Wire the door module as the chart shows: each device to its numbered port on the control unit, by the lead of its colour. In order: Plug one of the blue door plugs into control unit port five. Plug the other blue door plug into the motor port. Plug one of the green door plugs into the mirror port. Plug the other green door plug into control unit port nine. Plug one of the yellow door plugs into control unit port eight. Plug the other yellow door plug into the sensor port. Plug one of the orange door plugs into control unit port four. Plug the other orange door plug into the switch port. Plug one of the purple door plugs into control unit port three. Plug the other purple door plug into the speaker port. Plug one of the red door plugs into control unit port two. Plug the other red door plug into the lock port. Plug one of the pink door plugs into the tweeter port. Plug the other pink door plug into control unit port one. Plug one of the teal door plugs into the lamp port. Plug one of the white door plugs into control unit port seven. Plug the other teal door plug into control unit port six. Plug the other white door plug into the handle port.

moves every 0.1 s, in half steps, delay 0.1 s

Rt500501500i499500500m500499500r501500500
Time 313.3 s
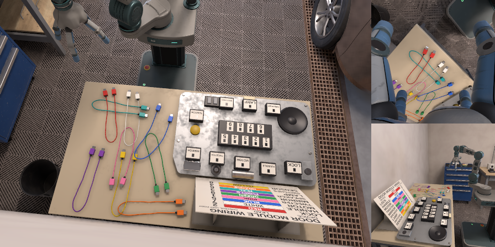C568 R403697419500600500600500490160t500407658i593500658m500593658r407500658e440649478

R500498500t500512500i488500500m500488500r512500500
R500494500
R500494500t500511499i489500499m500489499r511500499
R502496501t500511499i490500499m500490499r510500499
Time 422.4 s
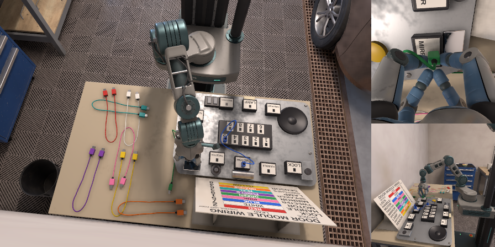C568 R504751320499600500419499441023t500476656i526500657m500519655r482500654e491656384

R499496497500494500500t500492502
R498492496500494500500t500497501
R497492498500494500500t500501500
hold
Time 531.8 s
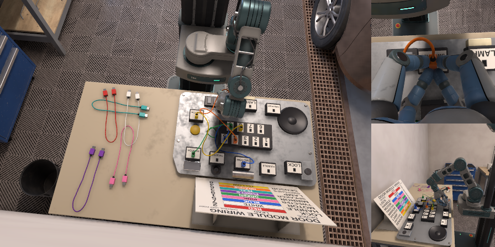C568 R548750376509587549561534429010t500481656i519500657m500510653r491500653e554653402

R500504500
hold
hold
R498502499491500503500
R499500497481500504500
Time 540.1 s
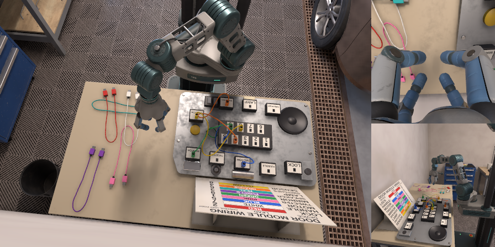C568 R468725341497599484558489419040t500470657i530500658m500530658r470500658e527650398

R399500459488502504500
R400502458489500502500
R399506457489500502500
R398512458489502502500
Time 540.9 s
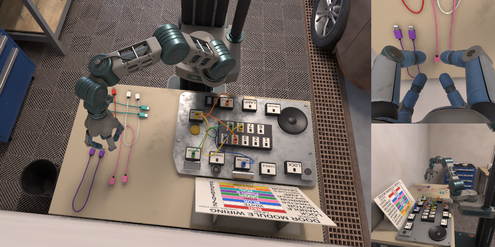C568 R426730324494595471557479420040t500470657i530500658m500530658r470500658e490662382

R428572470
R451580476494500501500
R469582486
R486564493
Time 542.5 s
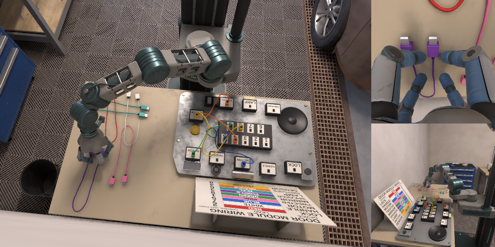C568 R410761318492594467554476419040t500470657i530500658m500530658r470500658e474681376

R500512500t500506500i494500500m500494500r506500500
R499506502t500512500i488500500m500488500r512500500
R501506503t500512500i488500500m500488500r512500500
R501504503t500501498i497500498m500497498r503500498
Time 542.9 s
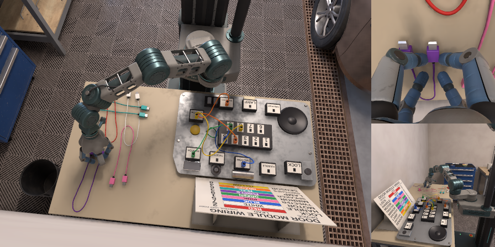C568 R411762318492594467554476419024t500477659i524500659m500520658r480500658e474682376

R501508503t500505495i489500493m500493494r507500494
R501506503t500511492i482500488m500486490r514500490
Rt500513493i481500489m500485491r515500491
Rt500510496i485500493m500494497r506500497
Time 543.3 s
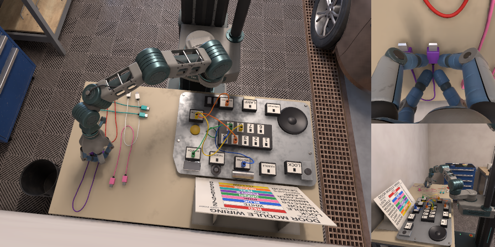C568 R411763319492594467554476419015t500477656i523500656m500511651r489500651e474682376

Rt500504499i492500497m500504502r496500502
Rt500503499i494500498m500506503r494500503
hold
hold
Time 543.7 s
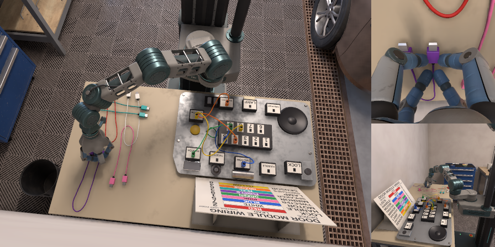C568 R411763319492594467554476419018t500477656i523500656m500514653r486500653e474682376

R506500502500492500500t500506498i491500496m500499500r501500500
R512500504500482500500t500507497i489500495m500496498r504500498
R517498504500474500500t500506498i491500496m500498499r502500499
R515498503500470500500t500504498i493500497m500502500r498500500
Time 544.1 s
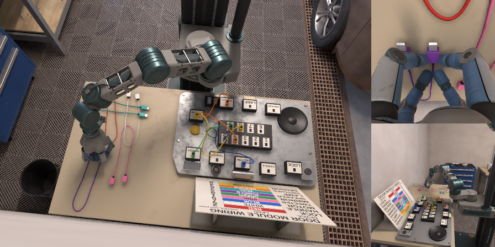C568 R412763319495594466561476424018t500477656i523500656m500514652r486500652e474682376

R513498502500466500500m500503501r497500501
R511498502500464500500
R512500501498464499500t500505498i492499497m500500501r500500501
R511500502498466499500i493499497e476516503
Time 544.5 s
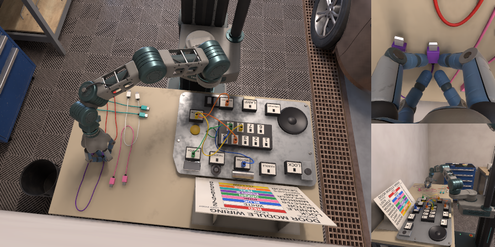C568 R415763320503594466577476441020t500476656i523500656m500516653r484500653e471682377

R511500502500466500500i493499497
R509500501500466500500i493499497
R507498500500466500500i493499497m500501500r499500500
R508502503499464497500t500504499i493499497
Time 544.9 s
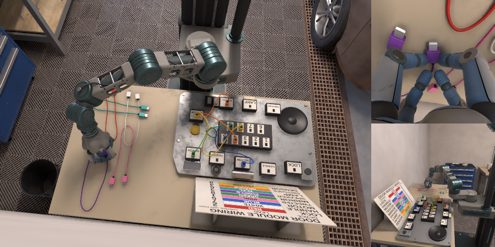C568 R418763320511594468590477462020t500476656i523500656m500515654r484500654e467685377

R509502501499464497500
R509502501500466500500t500505498i492499496m500499499r501500499
R509500501500466500500i493499497m500500499r500500499
R509502501500466500500i492499497m500499500r501500500
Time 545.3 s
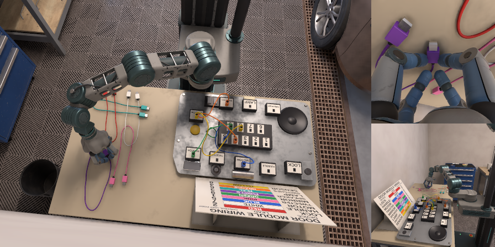C568 R420763320520594473597476490020t500476656i523500656m500516653r484500653e460687376

R504502501500466500500i493499497m500500501r500500501
R507502500498466499500i493499497
R507502500499468497500i493499497
R506502502501474498500t500503499i495499498
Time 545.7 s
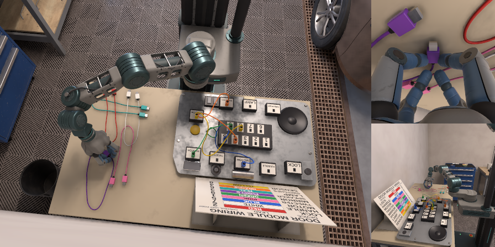C568 R421763320526594477597476511020t500477656i523500656m500516654r484500654e456688375

R506502499500484500500t500501500i498500500
R507502497t500499500i501500500m500501500r499500500
R505500496t500497500i503500500m500503500r497500500
R505500496t500495500i505500500m500506500r494500500
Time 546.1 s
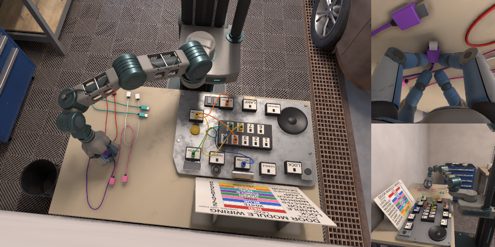C568 R422763321528594480595476521022t500475657i524500657m500516654r484500654e453688374

R502494497m500505500r495500500
R501488498i504500500
R500476500i502500500m500505501r495500501
R499470502t500499500m500507502r493500502
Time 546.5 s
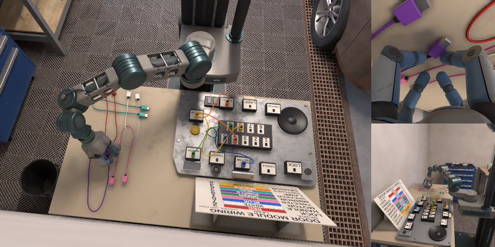C568 R423760320528594480595476520032t500471657i529500656m500522654r478500654e453686374

R500478500t500499501i501500501m500507503r493500503
Rt500499501m500506502r494500502
Ri501500501
Rt500499500m500503501
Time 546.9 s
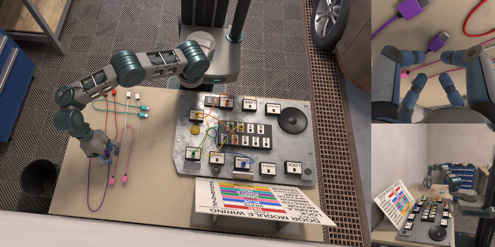C568 R423758320528594480595476520041t500469658i531500657m500530657r470500657e452684375

Rr498500501
R500494500499506497500
R500486500499516497500
R498480503501534496500
R499478502499554494500
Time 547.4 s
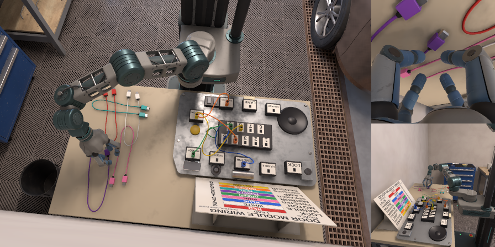C568 R423756320528594479596475515043t500469657i531500658m500531657r469500658e453682375

R496478499499566497500
R489478498501570503500
R488488496502560504500t500502499i496500499m500497499r504500499
R489504498504542505500t500505498i491500497m500492497r509500497
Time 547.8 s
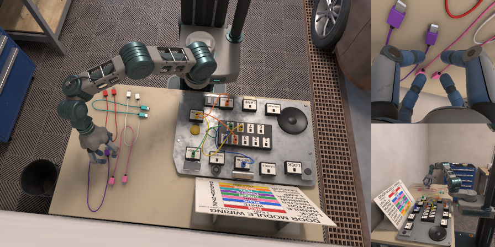C568 R421752320518593468592473473043t500469657i531500658m500531657r469500658e463676378

R491512499504524505500t500501499i497500499m500498499r503500499
Rt500499501i503500501m500502501r498500501
hold
Ri503500501
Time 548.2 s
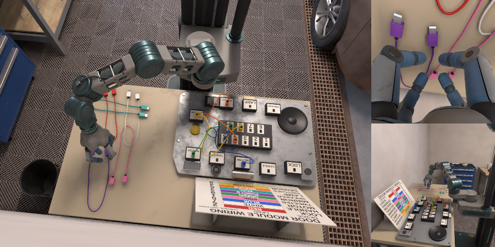C568 R419753319508594467585476454038t500471656i527500656m500528656r473500656e469675378

hold
hold
hold
R500512500
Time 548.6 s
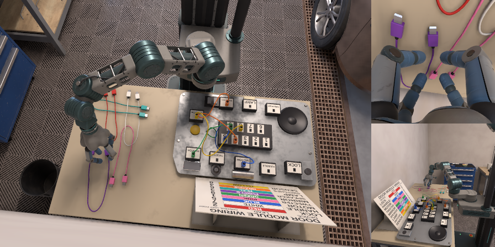C568 R419753319508594467585476454041t500470657i529500657m500530657r470500658e470675378

R500524500
R500530500501498498500
R498532499
R498528499
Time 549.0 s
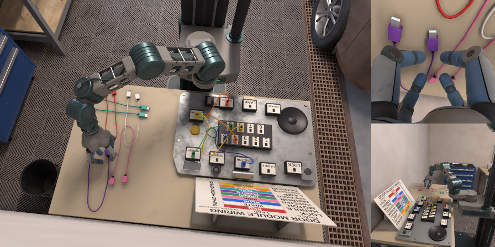C568 R419757319509594467586476454041t500470657i529500657m500530657r470500658e469677377

R500524500
R502516501
R500512500t500506500i494500500m500494500r506500500
R499508502t500512500i488500500m500488500r512500500
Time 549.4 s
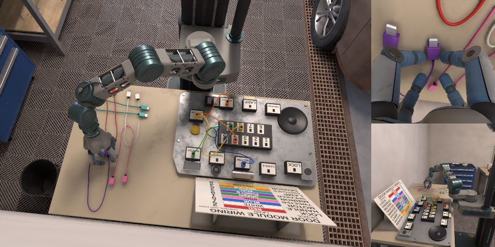C568 R419762319509594467586476455041t500470657i529500657m500530657r470500658e468680377

R501506503t500512500i488500500m500488500r512500500
R501504503t500501499i497500498m500498498r503500498
R501506503t500505495i489500493m500493494r507500494
Rt500511492i481500488m500487490r514500490
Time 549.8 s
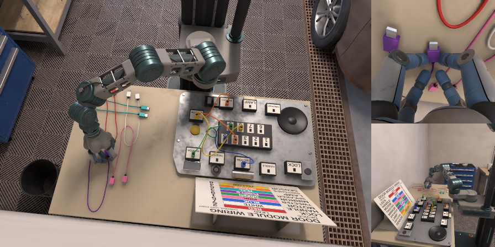C568 R419762320509594467586476455024t500477659i524500659m500519657r481500657e468680377

Rt500512493i480500489m500485491r515500491
Rt500509496i485500493m500494497r506500497
Rt500504498i492500496m500504502r496500502
Rt500503499i494500497m500506503r494500503
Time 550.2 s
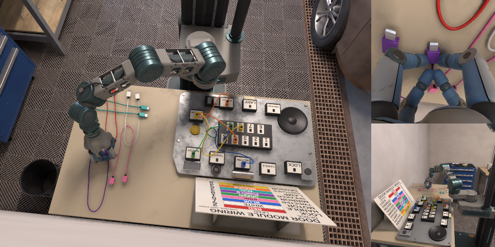C568 R419763320509594467586476455015t500477656i522500656m500511650r490500650e468680377

Rm500505503
hold
R500496500t500505498i492500496m500500501r499500500
R502484501500502500500t500506498i490500496m500497499r503500499
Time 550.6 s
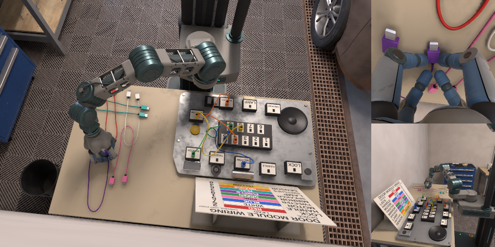C568 R419763320509594467586476455021t500476656i523500656m500516653r485500653e468680377

R504470501500504500500t500504499i493500498m500500499r500500501
R511458502500508500500m500501500r499500501
R519448504500512500500i493500497
R534444507500516500500r499500500
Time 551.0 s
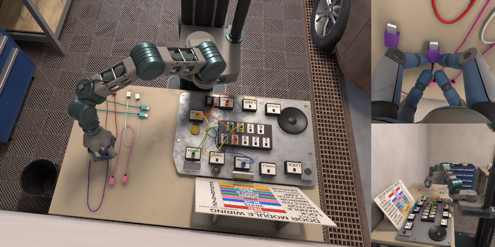C568 R420758320508594467584476452021t500476656i523500657m500516653r485500654e471676378

R552450509500520500500t500505498i492499496m500499500r501500499e567462515
R569462513500526500500t500507497i490499495m500497499r503500498
R579476516500530500500t500508496i487499494m500495497r505500497
R581488517501534498500t500510496i486499494m500494497r506500497
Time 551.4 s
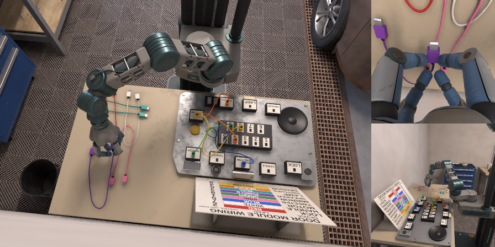C568 R430748322503594466576476440020t500476656i523500656m500515653r485500653e485668381

R578498517501534498500t500511495i483499492m500493496r507500496
R574508517503534499500t500512494i481499490m500493496r507500496
R567516515502534501500t500511495i481499491
R560526512502534501500i482499491
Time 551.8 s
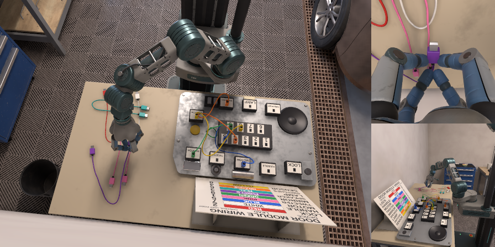C568 R446747325495594466559475423014t500477656i522500656m500511651r490500650e504660386

R551534511502534501500i482499490
R541544507501534498500
R531546504501532498500
R519546504502528501500
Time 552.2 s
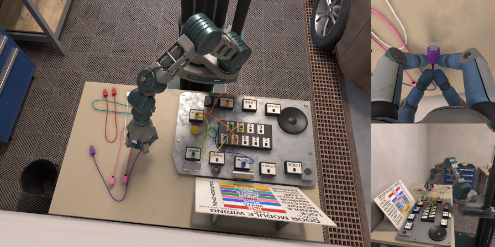C568 R457754328486594468538475411014t500477656i522500656m500511650r490500650e514658388

R511538502502524501500
R504530501500520500500t500509496i484499492m500497498r503500498
R501520498500512500500t500505498i492499496m500498499r502500499
Rt500501500i499500500m500499500r501500500
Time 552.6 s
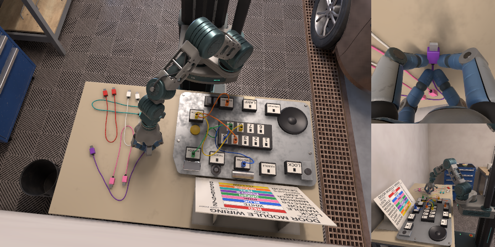C568 R460762328481594472521475405014t500477656i522500656m500511650r490500650e516659386

R499500497t500498500i502500500m500502500r498500500
R498500496500500500500t500496500i503500500m500504500r496500500
R498496496t500496500i503500500m500504500r496500500
R498490499t500497500
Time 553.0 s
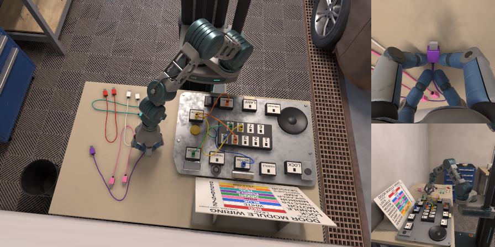C568 R460763328480594472519476405020t500475656i525500656m500513651r487500651e516660385

R498482499i502500500
R500472500i502500500m500508503r491500503
R500472500t500498501i503500501m500511505r488500505
Rm500512505r488500505
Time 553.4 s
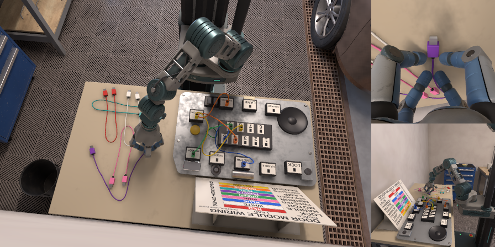C568 R459758327480594472519475405029t500472656i528500656m500519653r481500653e517658386

Rt500498501i502500501m500509503r491500503
R498500499r495500502
Ri501500500m500503501r497500501
R500498500500502500500i501500500m500502501r498500501
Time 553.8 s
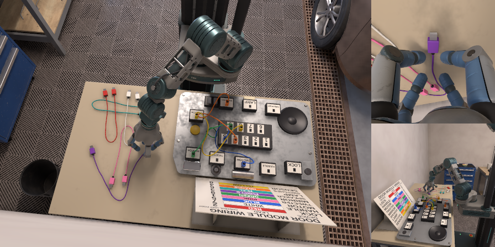C568 R459757327480594472519476405041t500470657i530500657m500530657r471500657e517658386

R500494500504512498500t500499500
R500488500507526493500
R499486497512544489500e503512478
R499488497518558488500
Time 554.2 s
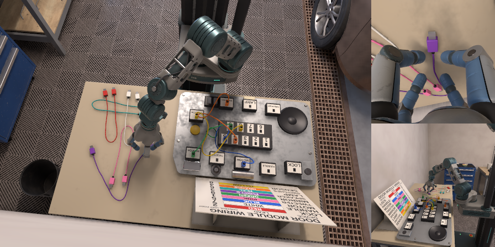C568 R459756328480595476509478403043t500469657i531500657m500531657r469500657e518658385

R502490497521566488500
R498490496521570490500i499500500m500499500r501500500
R498490496522572493500t500503499i495500498m500494498r506500498
R501492498519572496500t500499500i499500500m500499500r501500500
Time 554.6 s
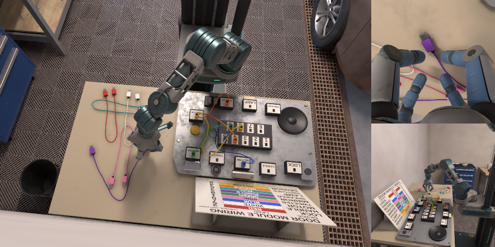C568 R459754328483598498463492407043t500469657i531500657m500531657r469500657e517661376

R501494498520570499500t500502500i496500499m500496499r504500499
R501492498520570502500t500500501i502500501m500503501r497500501
R499492497518572505500
R500494500519572508500m500503501
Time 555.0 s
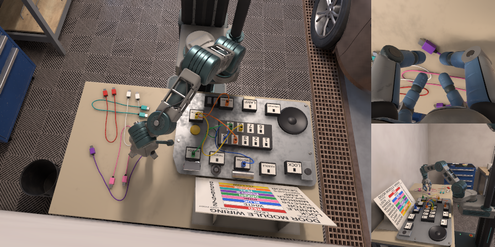C568 R460752328489597519422503438039t500470657i528500657m500528657r473500657e512667364

R499494502519570508500
R499496502518568510500
R499496502516564511500
R501496503515558510500
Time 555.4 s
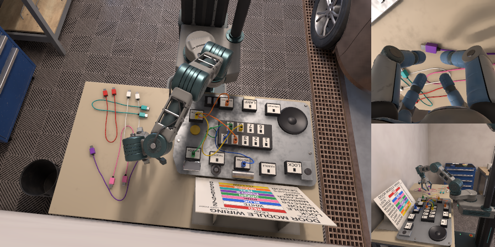C568 R460750328497594535401503486042t500470658i530500657m500530658r470500657e504671352

R501498503514550507500
R501500503513542506500
R499500504510536507500e438482530
R501498506508534506500e440474551
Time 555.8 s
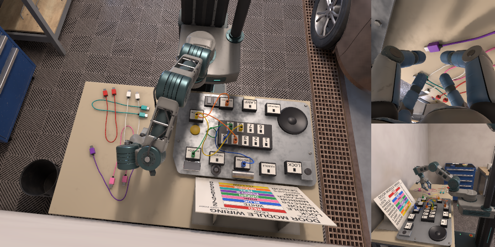C568 R460750329506589544404494527042t500470658i530500657m500530658r470500657e488670351

R503498502507532505500e437478559
R500496500505530503500e434490557
R497492501505526503500e449508535
R494490498505526503500e475512505
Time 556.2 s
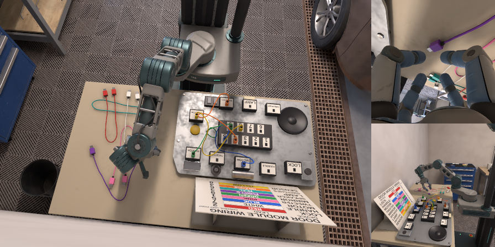C568 R462750330513587548413487548042t500470658i530500657m500530658r470500657e477669361

R495492494505526503500e497506483
R499498494507528505500e504508476
R500500500512542508500
R501502506518560513500
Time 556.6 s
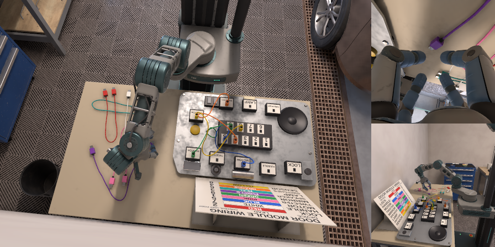C568 R461749330520585549426481564042t500470658i530500657m500530658r470500657e476671357

R501506506521566515500
R503508507523564513500
R502510504519550508500
R501512503513534506500
